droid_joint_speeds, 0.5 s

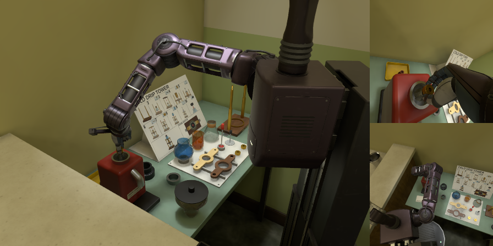R joints 100 27 -132 90 74 -81 144, 530 -212 247, 0 0 -100, 23 -97 -1, 17, tips 13 23 104, 20 53 106, 4 53 105, -8 36 47, -18 35 42. Torso joints 781. Base. Camera 245 653 860, 6 -86 -50, -100 -6 0

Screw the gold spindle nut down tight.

[0.07, -0.41, -0.50, -0.59, 1.03, 0.08, 0.33, 0.97, 0.000, 0.000, 0.000, 0.000, 0.000, 0.000, 0.000, 0.000, 0.000, 0.000, 0.000, 0.000, 0.000, 0.000, 0.000, 0.006, 0.000, 0.000, 0.000]
